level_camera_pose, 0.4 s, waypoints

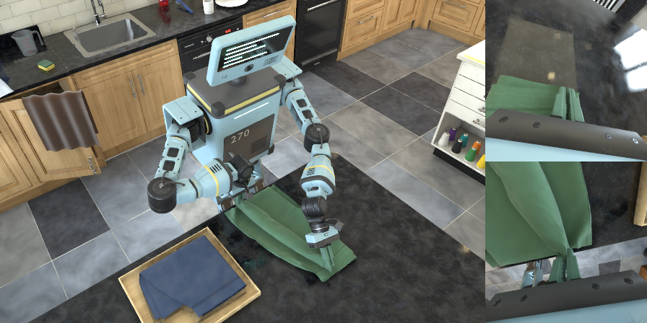R -63 1230 1063, -8 99 7, -81 -3 -58, 4. L 256 1244 771, 23 71 -67, -85 -19 -50, 4. Base. Camera 2229, -3 69 72, 100 4 0
R484808516492599507419497442004 L564811443523571433415481450004 B500500500

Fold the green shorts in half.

R485810517480598499420484442006 L564812443523571433415481450000 B500501500
